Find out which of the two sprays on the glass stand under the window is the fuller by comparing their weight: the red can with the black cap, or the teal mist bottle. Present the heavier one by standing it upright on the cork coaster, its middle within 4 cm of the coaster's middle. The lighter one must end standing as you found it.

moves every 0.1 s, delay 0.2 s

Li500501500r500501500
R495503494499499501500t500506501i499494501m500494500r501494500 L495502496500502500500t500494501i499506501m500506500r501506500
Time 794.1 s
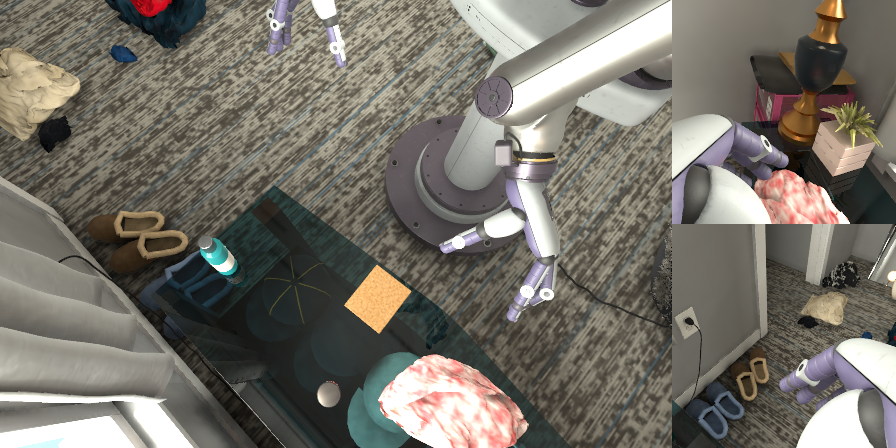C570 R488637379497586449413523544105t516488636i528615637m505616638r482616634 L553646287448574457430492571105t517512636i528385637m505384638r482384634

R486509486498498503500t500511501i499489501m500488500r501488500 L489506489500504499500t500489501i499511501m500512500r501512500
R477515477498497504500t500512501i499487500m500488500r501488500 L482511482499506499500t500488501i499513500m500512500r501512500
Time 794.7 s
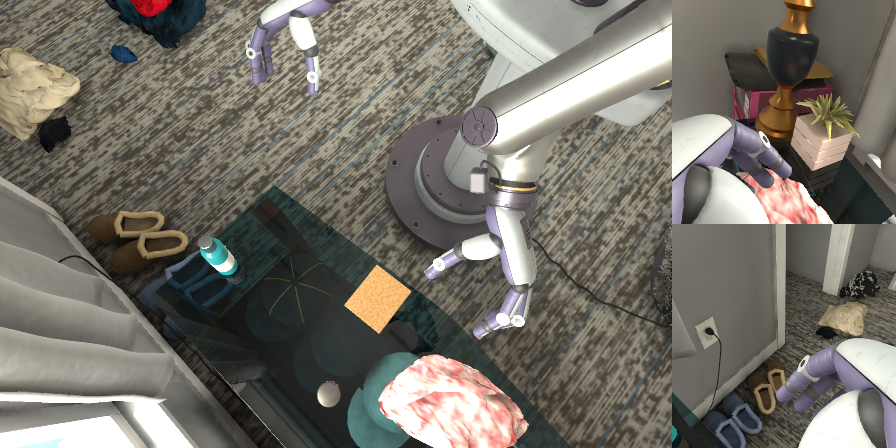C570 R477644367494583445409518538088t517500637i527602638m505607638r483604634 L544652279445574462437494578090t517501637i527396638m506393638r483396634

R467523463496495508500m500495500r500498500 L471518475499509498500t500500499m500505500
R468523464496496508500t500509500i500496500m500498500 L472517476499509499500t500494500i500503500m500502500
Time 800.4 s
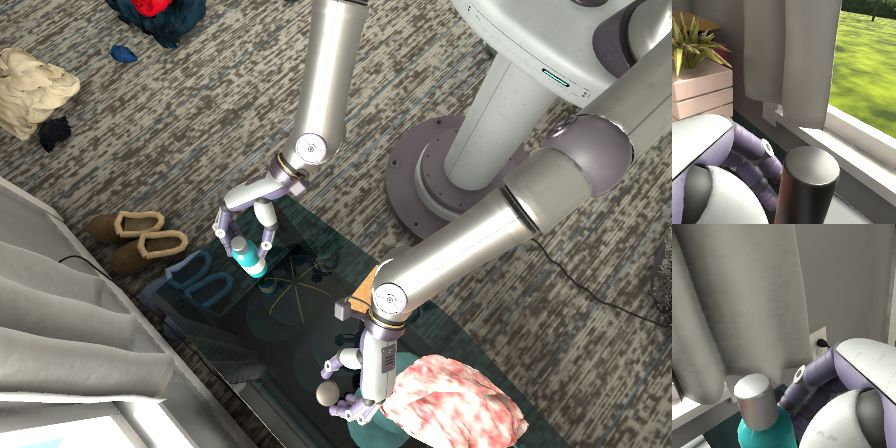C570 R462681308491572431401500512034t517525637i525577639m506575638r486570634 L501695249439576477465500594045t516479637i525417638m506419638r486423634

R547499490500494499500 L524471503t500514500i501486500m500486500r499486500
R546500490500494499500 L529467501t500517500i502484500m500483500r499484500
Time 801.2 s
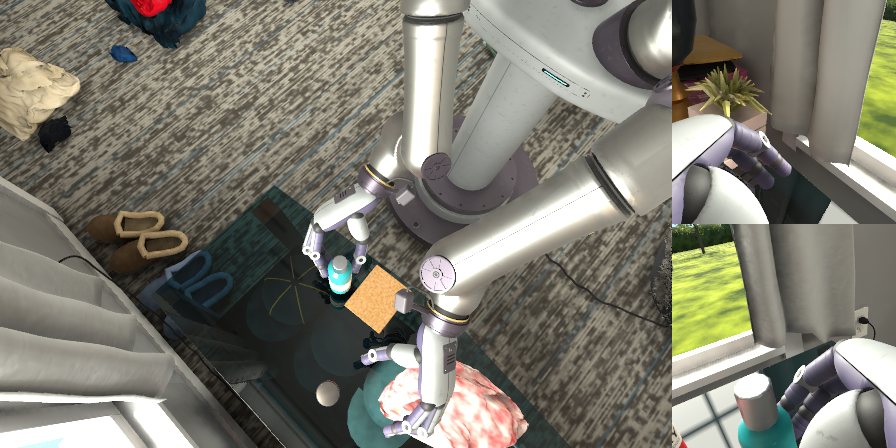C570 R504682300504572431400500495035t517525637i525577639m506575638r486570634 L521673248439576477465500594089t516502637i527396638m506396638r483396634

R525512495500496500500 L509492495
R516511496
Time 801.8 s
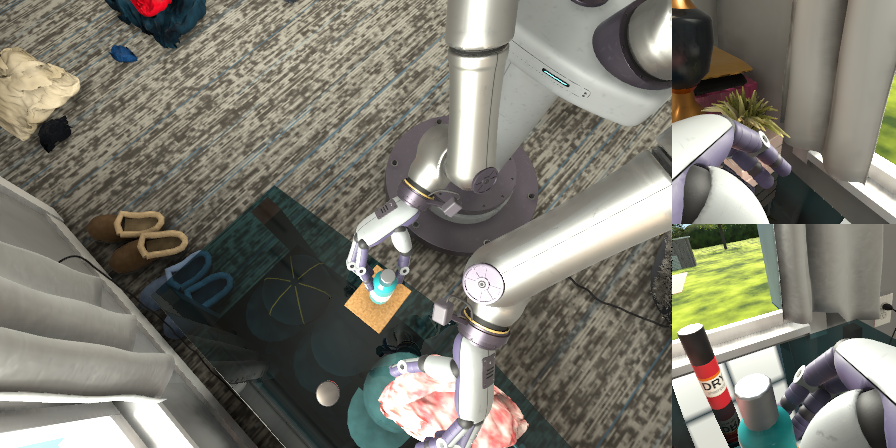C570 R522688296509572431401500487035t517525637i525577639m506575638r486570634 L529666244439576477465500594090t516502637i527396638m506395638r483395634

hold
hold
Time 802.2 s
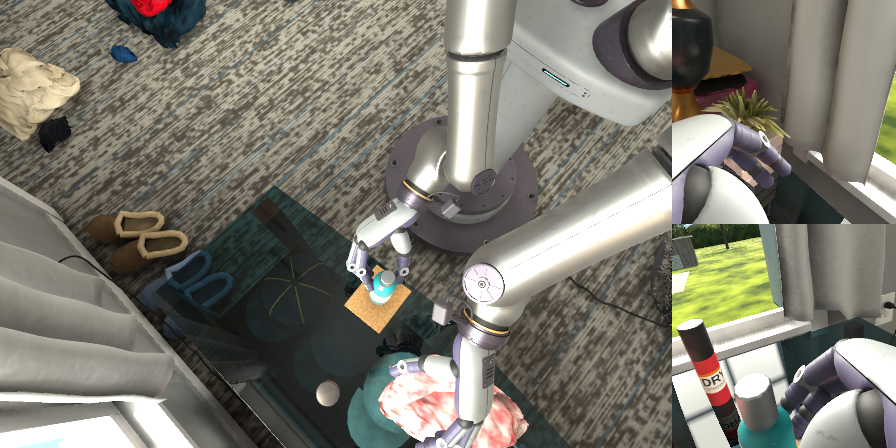C570 R521690296509572432401500486035t517525637i525577639m506575638r486570634 L529666244439576477465500594090t516502637i527396638m505395638r483395634

R500502500t500499500i500499500m500500499
Ri500501500m500501500r500501500
Rt500499500i500502500m500502500r500502500
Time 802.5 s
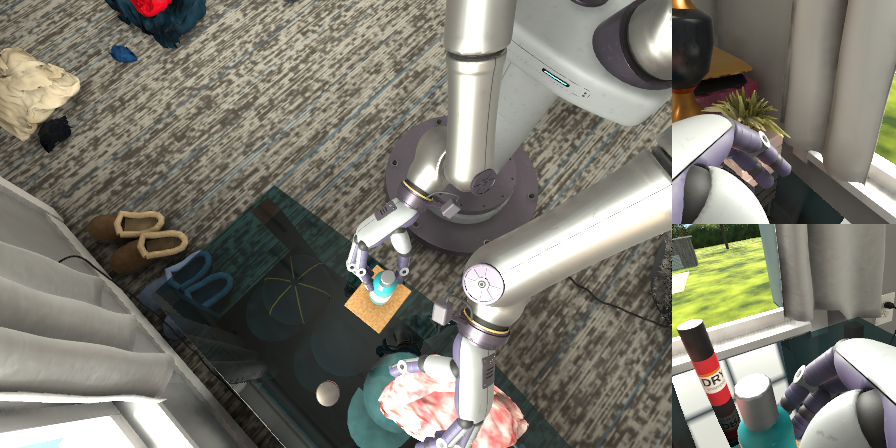C570 R521690296509572432401500486035t517525637i525577639m505575638r486570634 L529666244439576477465500594090t516502637i527396638m506395638r483395634

Rt500499500i500503500m500503500r500503500
Rt500498500i500503500m500503500r500504500
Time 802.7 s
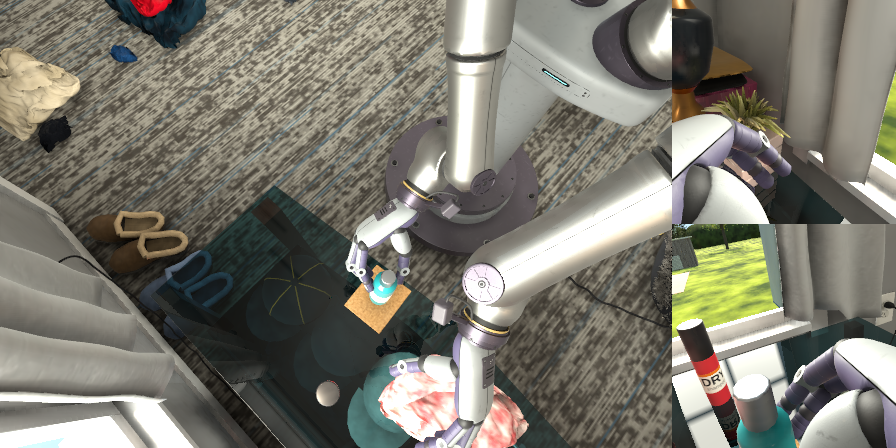C570 R521690296509572431401500486038t517523637i525579639m505576638r486571634 L529666244439576477465500594090t516502637i527396638m505395638r483395634

Rt500492500i501508500m500509500r499510500
R500498501t500487500i501512499m500514500r498517500
R499491509t500484500i501515499m500517500r499515500
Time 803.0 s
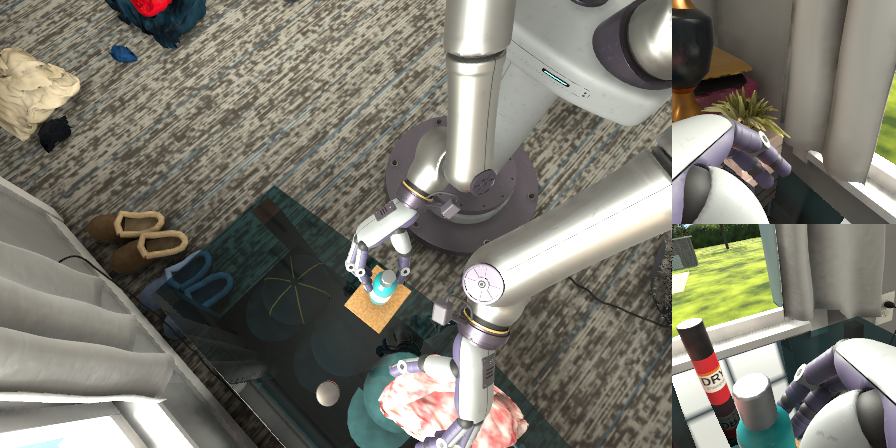C570 R521690296509572432401500486041t517522637i525581639m505578638r486573634 L529666244439576477465500594090t516502637i527396638m505395638r483395634

R498481517t500484500i501516500m500517500r498519500
R497471525t500488500i501512500m500514500r498517500
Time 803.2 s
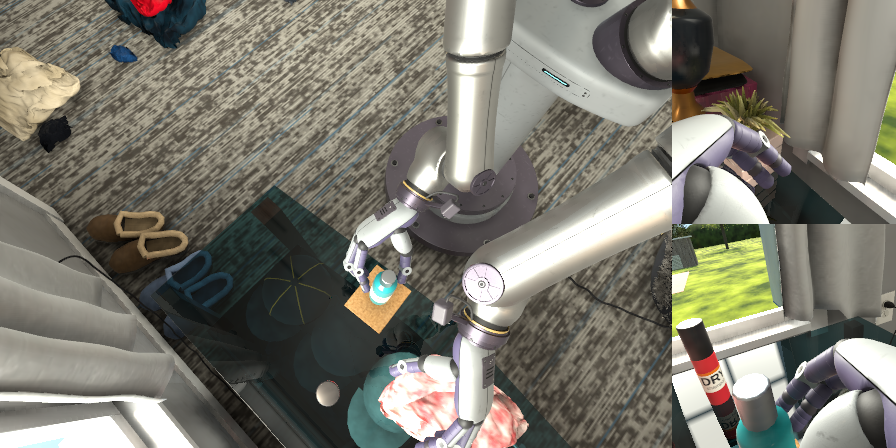C570 R521690296509572432401500486055t517515637i526587639m505586638r485582634 L529666244439576477465500594090t516502637i527396638m505395638r483395634

R496465530m500508500
R496464530
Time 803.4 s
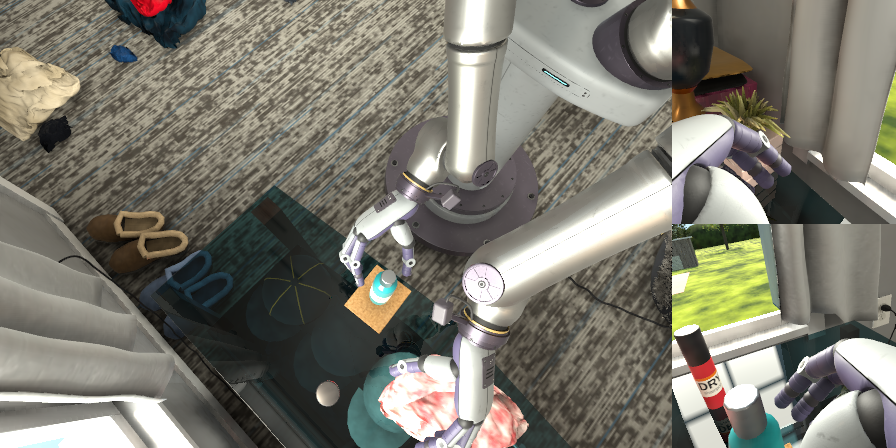C570 R521684301509572431401500486080t517502637i527600638m505599638r484596634 L529666244439576477465500594090t516502637i527396638m506395638r483395634

R496465528
R498472521
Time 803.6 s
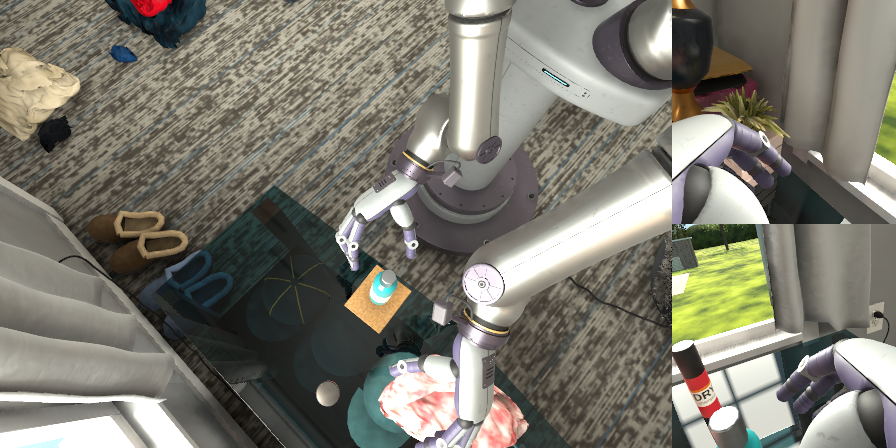C570 R520678306509572431401499486088t517499637i527603638m506604638r483604634 L529666244439576477465500594090t516502637i527396638m505395638r483395634

R498479515
R499489508
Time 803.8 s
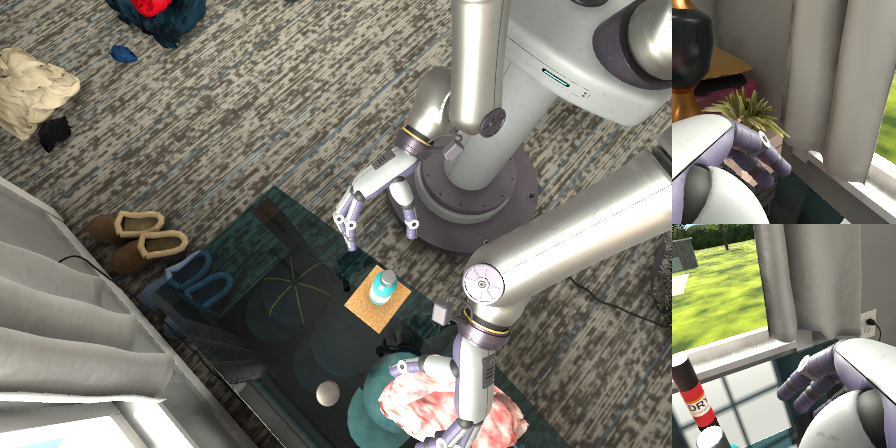C570 R519669314509572431401499486090t517498637i527604638m505604638r483605634 L529666244439576477465500594090t516502637i527396638m506395638r483395634

hold
hold
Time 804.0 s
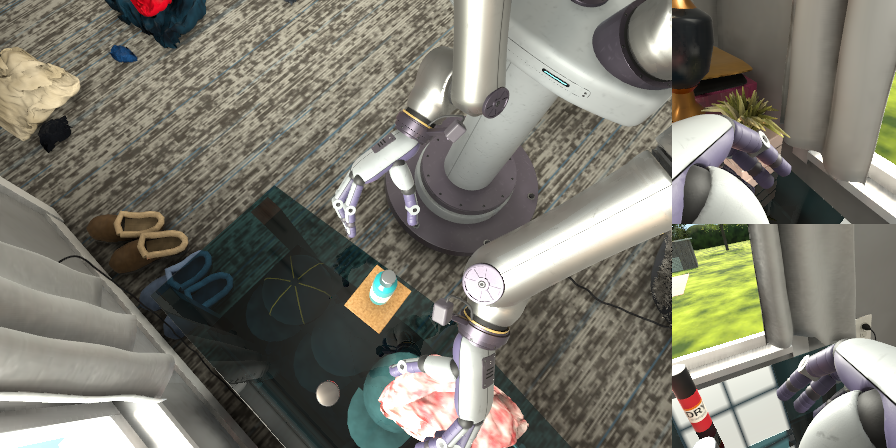C570 R519666316509572431401499486090t517498637i527604638m505604638r483605634 L529666244439576477465500594090t516502637i527396638m506395638r483395634

hold
hold
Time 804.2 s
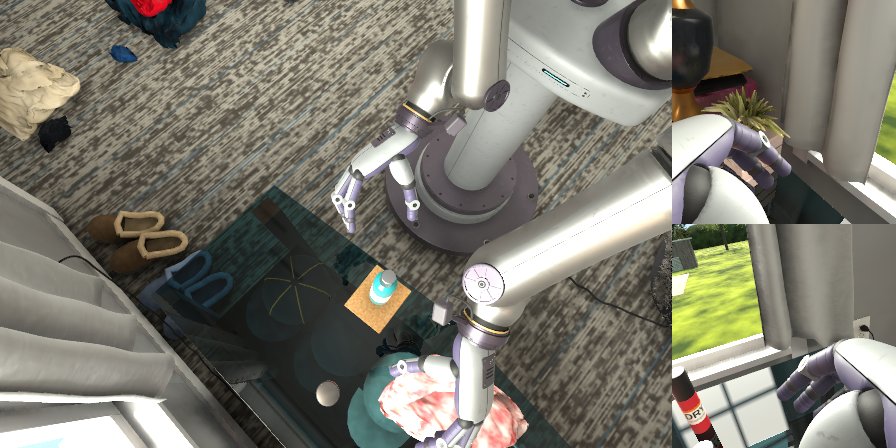C570 R519665317509572432401500486090t517498637i527604638m506604638r483605634 L529666244439576477465500594090t516502637i527396638m505395638r483395634

hold
hold
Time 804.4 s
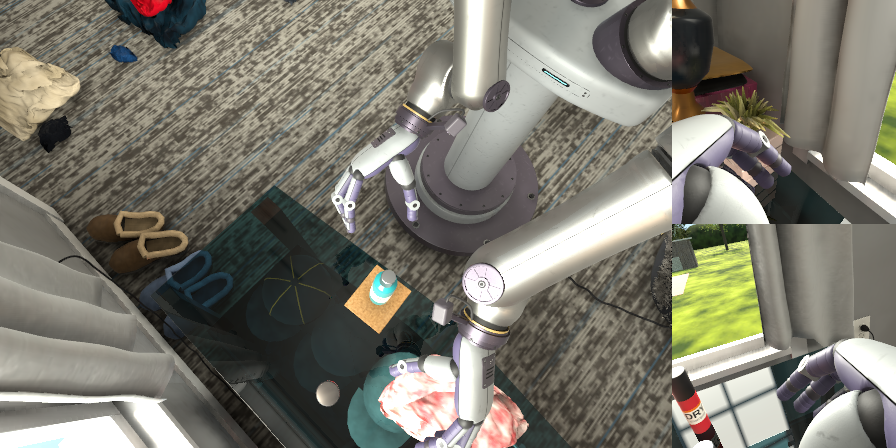C570 R519665317509572432401500486090t517498637i527604638m505604638r483605634 L529666244439576477465500594090t516502637i527396638m505395638r483395634

hold
hold
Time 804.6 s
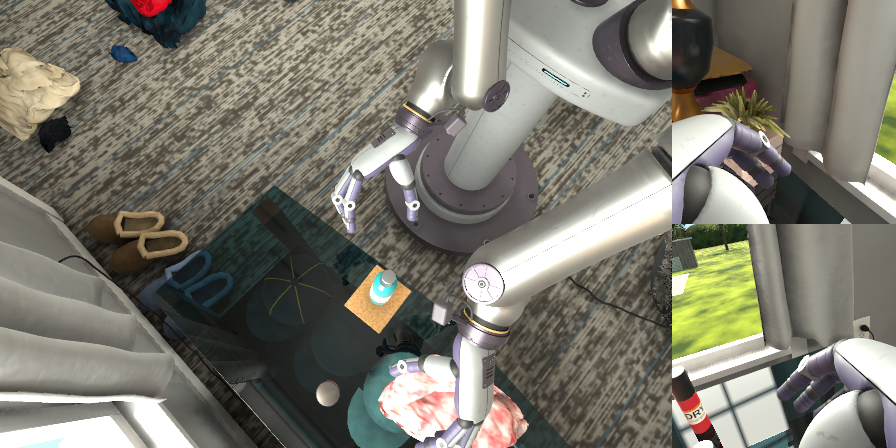C570 R519665317509572432401500486090t517498637i527604638m506604638r483605634 L529666244439576477465500594090t516502637i527396638m505395638r483395634

hold
hold
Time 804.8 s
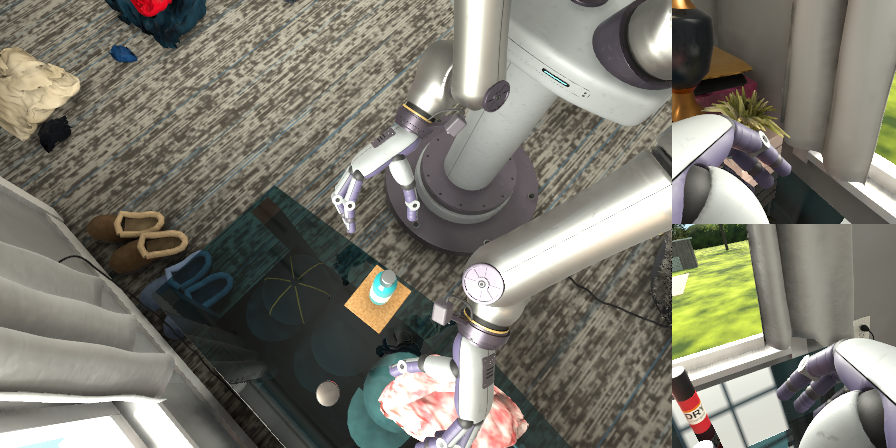C570 R519665317509572432401500486090t517498637i527604638m505604638r483605634 L529666244439576477465500594090t516502637i527396638m506395638r483395634

done
